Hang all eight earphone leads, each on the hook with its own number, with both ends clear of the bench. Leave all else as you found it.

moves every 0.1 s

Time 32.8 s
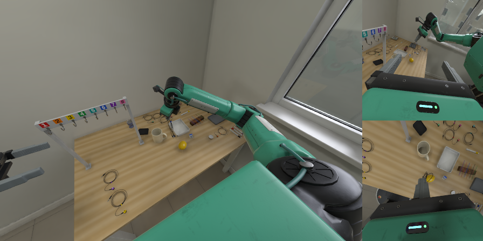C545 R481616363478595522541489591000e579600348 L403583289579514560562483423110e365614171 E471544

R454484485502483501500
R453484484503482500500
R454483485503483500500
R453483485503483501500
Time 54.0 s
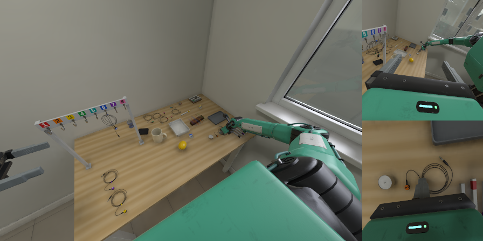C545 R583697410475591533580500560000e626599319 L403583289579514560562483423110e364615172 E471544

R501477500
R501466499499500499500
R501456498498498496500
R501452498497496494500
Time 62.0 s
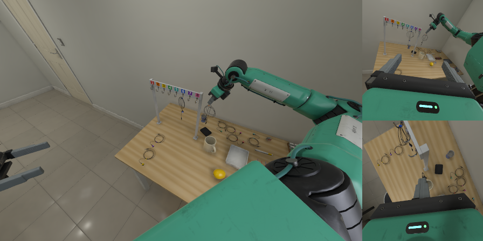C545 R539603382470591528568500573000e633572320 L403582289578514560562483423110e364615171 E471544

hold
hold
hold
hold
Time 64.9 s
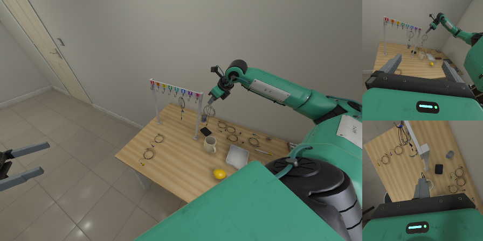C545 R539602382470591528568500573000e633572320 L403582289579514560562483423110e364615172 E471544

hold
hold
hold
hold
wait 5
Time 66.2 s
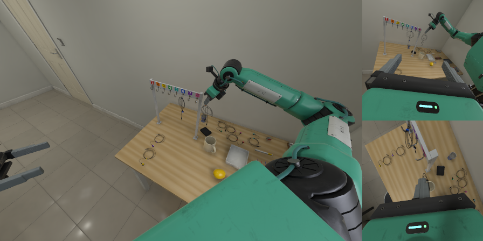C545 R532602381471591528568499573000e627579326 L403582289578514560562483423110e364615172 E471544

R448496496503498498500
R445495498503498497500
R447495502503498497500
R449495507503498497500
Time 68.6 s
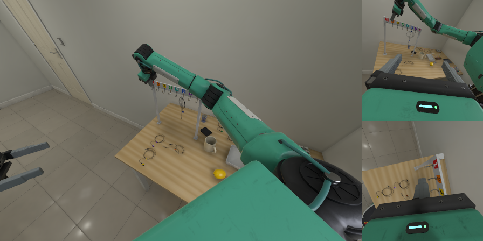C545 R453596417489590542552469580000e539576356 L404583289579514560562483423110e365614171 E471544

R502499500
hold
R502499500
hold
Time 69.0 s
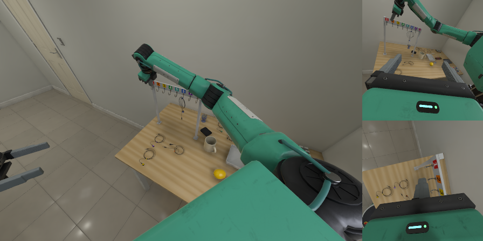C545 R453596418489590542552469580000e539576356 L404583289579514560562483423110e365614171 E471544

hold
hold
hold
hold
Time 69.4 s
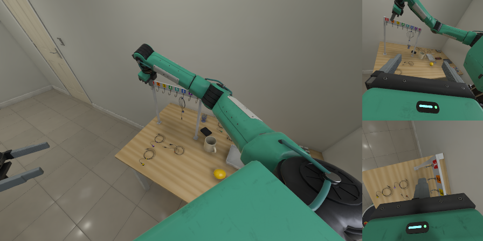C545 R453597418489590542552469580000e539576356 L404582289579514560562483423110e365614171 E471544

hold
hold
hold
hold
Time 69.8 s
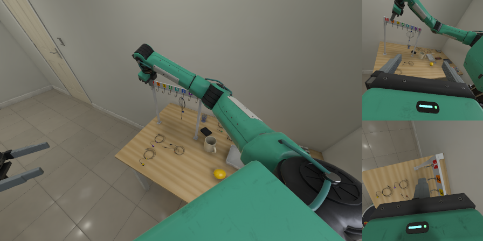C545 R453597418489590542552469580000e539576356 L404582289579514560562483423110e365614171 E471544

hold
hold
hold
hold
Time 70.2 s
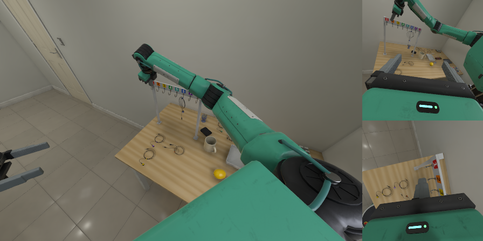C545 R453597418489590542552469580000e539576356 L404582289579514560562483423110e365614171 E471544

hold
hold
hold
hold
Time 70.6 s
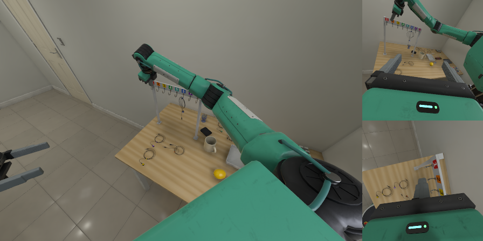C545 R453597418489590542552469580000e539576356 L404582289579514560562483423110e365614171 E471544

hold
hold
hold
hold
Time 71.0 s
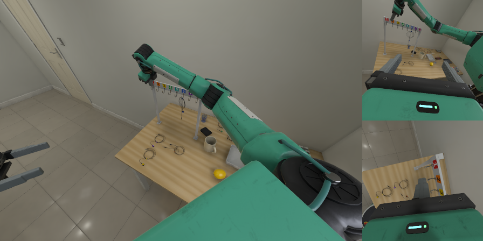C545 R453597418489590542552469580000e539576356 L404582289579514560562483423110e365614171 E471544

hold
hold
hold
hold
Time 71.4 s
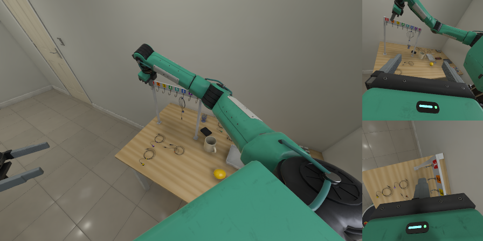C545 R453597418489590542552469580000e539576356 L404582289579514560562483423110e365614171 E471544

hold
hold
hold
hold
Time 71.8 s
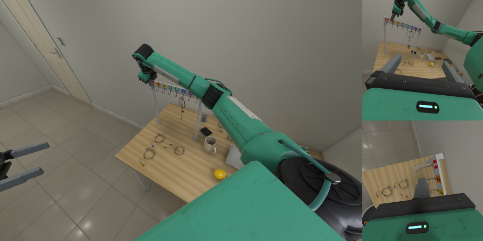C545 R453597418489590542552469580000e539576356 L404582289579514560562483423110e365614171 E471544

hold
hold
hold
hold
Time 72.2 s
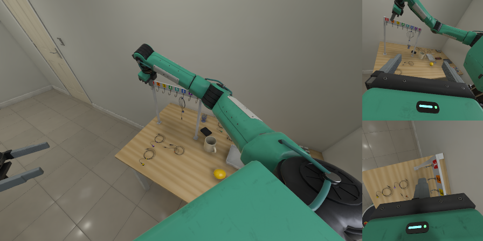C545 R453597418489590542552469580000e539576356 L404582289579514560562483423110e365614171 E471544

hold
hold
hold
hold
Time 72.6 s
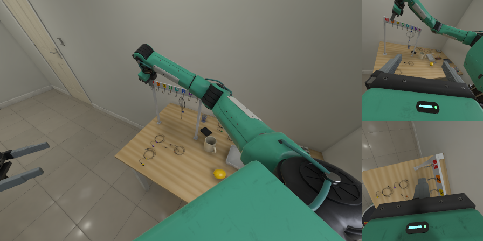C545 R453597418489590542552469580000e539576356 L404582289579514560562483423110e365614171 E471544

hold
hold
hold
hold
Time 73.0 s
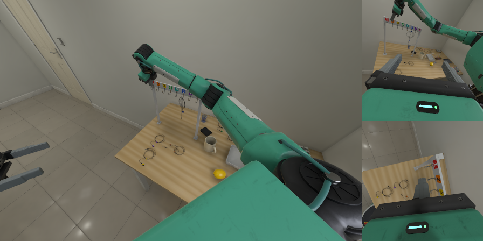C545 R453597418489590542552469580000e539576356 L404582289579514560562483423110e365614171 E471544

hold
hold
hold
hold
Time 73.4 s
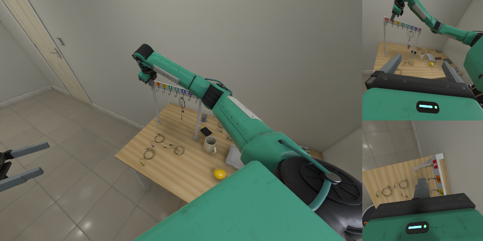C545 R453597418489590542552469580000e539576356 L404582289579514560562483423110e365614171 E471544

hold
hold
hold
hold
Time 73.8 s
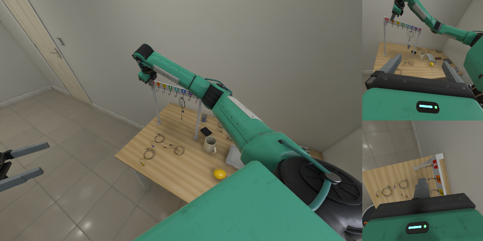C545 R453597418489590542552469580000e539576356 L404582289579514560562483423110e365614171 E471544

hold
hold
hold
hold
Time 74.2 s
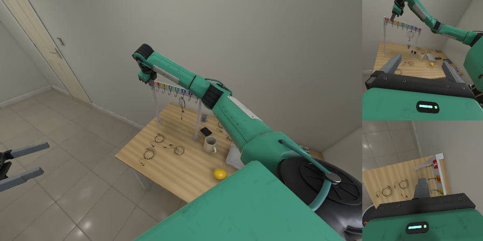C545 R453597418489590542552469580000e539576356 L404582289579514560562483423110e365614171 E471544

hold
hold
hold
hold
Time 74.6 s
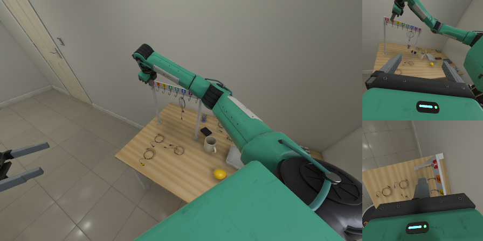C545 R453597418489590542552469580000e539576356 L404582289579514560562483423110e365614171 E471544

hold
hold
hold
hold
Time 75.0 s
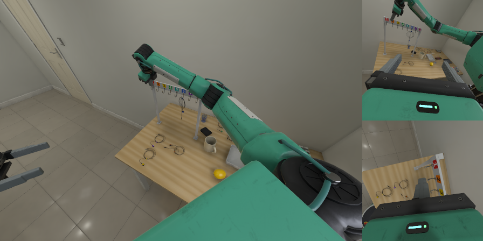C545 R453597418489590542552469580000e539576356 L404582289579514560562483423110e365614171 E471544

hold
hold
hold
hold
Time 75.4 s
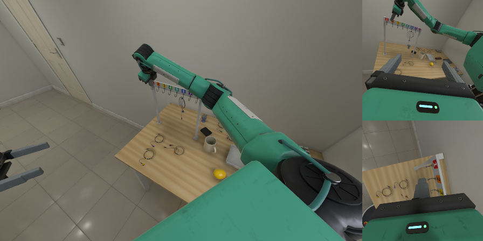C545 R453597418489590542552469580000e539576356 L404582289579514560562483423110e365614171 E471544

hold
hold
hold
hold
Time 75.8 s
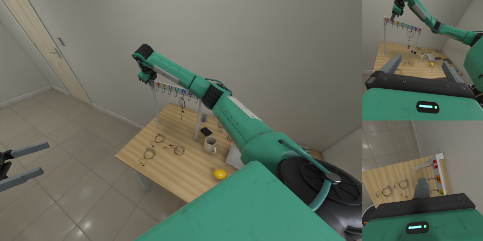C545 R453597418489590542552469580000e539576356 L404582289579514560562483423110e365614171 E471544

hold
hold
hold
hold
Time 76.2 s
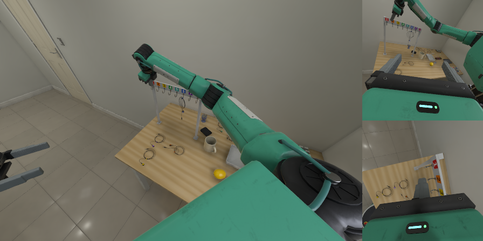C545 R453597418489590542552469580000e539576356 L404582289579514560562483423110e365614171 E471544

hold
hold
hold
hold
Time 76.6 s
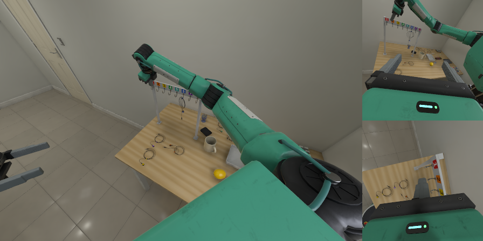C545 R453597418489590542552469580000e539576356 L404582289579514560562483423110e365614171 E471544

hold
hold
hold
hold
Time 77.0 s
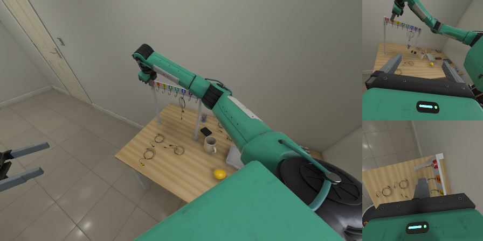C545 R453597418489590542552469580000e539576356 L404582289579514560562483423110e365614171 E471544

hold
hold
hold
hold
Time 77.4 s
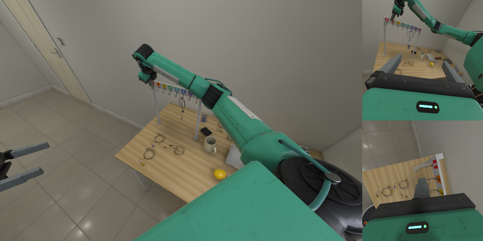C545 R453597418489590542552469580000e539576356 L404582289579514560562483423110e365614171 E471544

hold
hold
hold
hold
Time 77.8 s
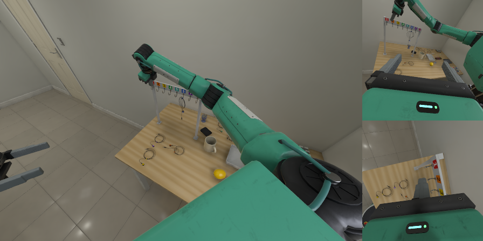C545 R453597418489590542552469580000e539576356 L404582289579514560562483423110e365614171 E471544

hold
hold
hold
hold
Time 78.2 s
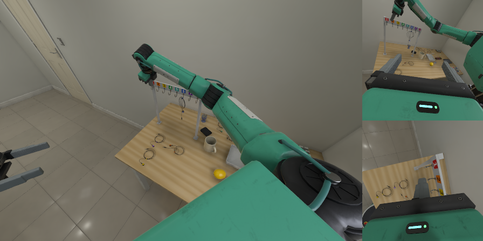C545 R453597418489590542552469580000e539576356 L404582289579514560562483423110e365614171 E471544

hold
hold
hold
hold
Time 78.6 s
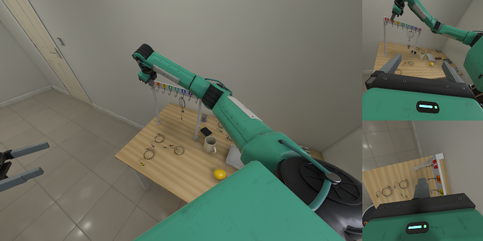C545 R453597418489590542552469580000e539576356 L404582289579514560562483423110e365614171 E471544

hold
hold
hold
hold
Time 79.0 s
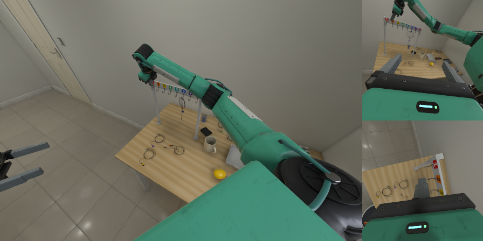C545 R453597418489590542552469580000e539576356 L404582289579514560562483423110e365614171 E471544

hold
hold
hold
hold
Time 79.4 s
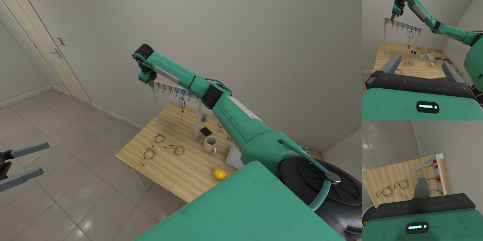C545 R453597418489590542552469580000e539576356 L404582289579514560562483423110e365614171 E471544

hold
hold
hold
hold
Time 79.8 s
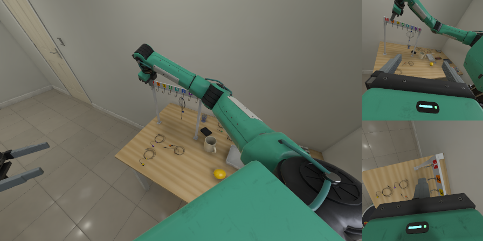C545 R453597418489590542552469580000e539576356 L404582289579514560562483423110e365614171 E471544

hold
R505505495500500501524
R508513489499501501500
R513524482499503502500
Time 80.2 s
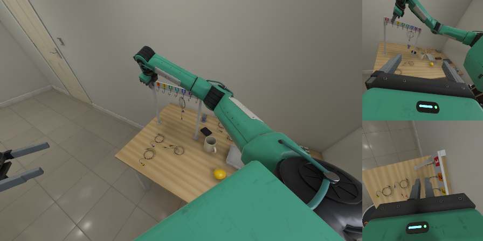C545 R455599416488590542553470580023e542578356 L404583289579514560562483423110e365614171 E471544

R516533475498504504500
R520539470497505505500
R520541469497505504500
R520542468497505504500e527533490
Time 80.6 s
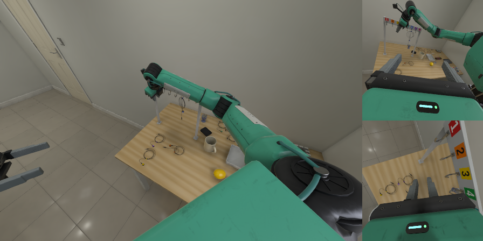C545 R462615404486591540560475576024e554590354 L403582289579514560562483423110e365614171 E471544

R520542468497505504500
R520542468497506504500
R520541468497505504500
R520542468497505504500
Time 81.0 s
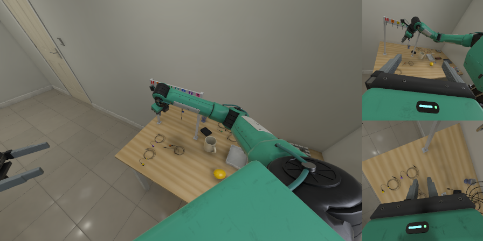C545 R469631392484591538566481572024e567603349 L403583289579514560562483423110e365614171 E471544

R520541468497505504500
R520541468497505504500
R520541468497505504500
R520541469497506504500
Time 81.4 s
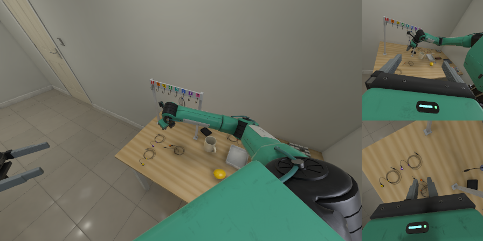C545 R479651377481592535574489567024e579613342 L403583289579514560562483423110e365614171 E471544

R519541469497505504500
R518541469497505504500
R517540473497505504500
R512538481498504503500
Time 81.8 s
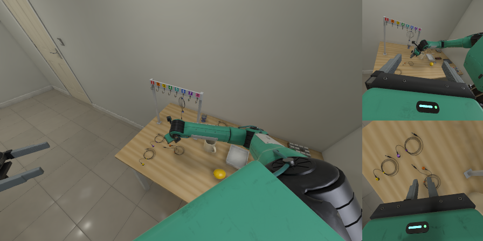C545 R487669364479592533579496561024e590620333 L403583289579514560562483423110e365614171 E471544

R507536489498504503500
R502526495
R501515498499502501500
R501507499
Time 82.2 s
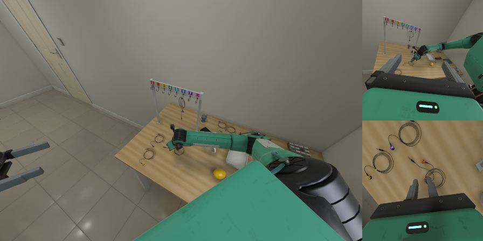C545 R488681361478592532582500557024e591624328 L403583289579514560562483423110e365615171 E471544

hold
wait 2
R501499500
hold
R500499501
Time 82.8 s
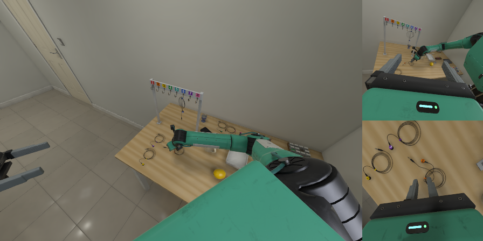C545 R488681361478592532582500557024e591624328 L403583289579514560562483423110e365614171 E471544

hold
hold
hold
R500502500500500500497
R501506500500500500497
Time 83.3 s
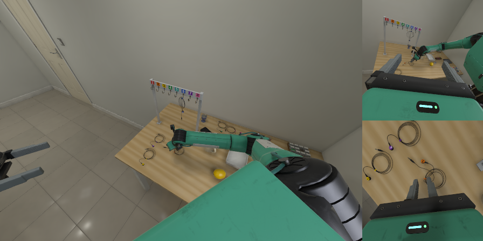C545 R488682362478592532582500557021e591625328 L403583289579514560562483423110e365615171 E471544

R501512501
R501517503500501501500
R501519502
R501518502
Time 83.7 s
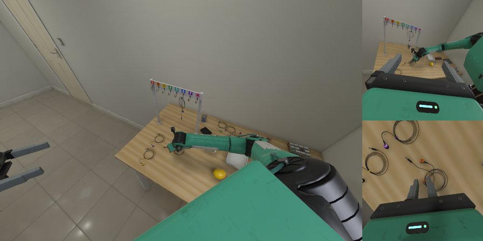C545 R488689363478592532583500556021e590627327 L403583289579514560562483423110e365614171 E471544

R501516501
R501513500
R501509499
R500505499
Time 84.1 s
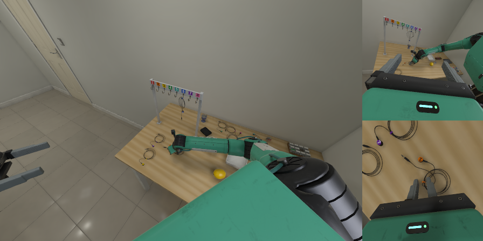C545 R488695363478592532583500556021e589629325 L403583289579514560562483423110e365614171 E471544

hold
hold
hold
R501500500
R501502500
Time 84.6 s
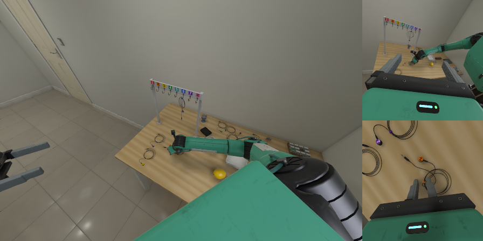C545 R488696363478592532583500556021e589629325 L403583289579514560562483423110e365614171 E471544

R501503499
R501503499
R501503500
R500503500
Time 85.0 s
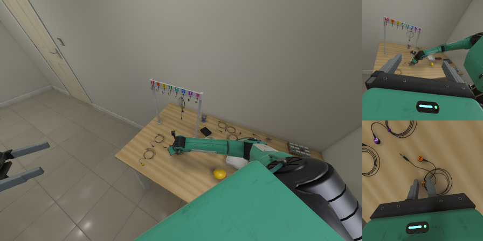C545 R488698363478592532583500556021e589629325 L403583289579514560562483423110e365614171 E471544

R500503499
R501504499
R501504500
R501503500
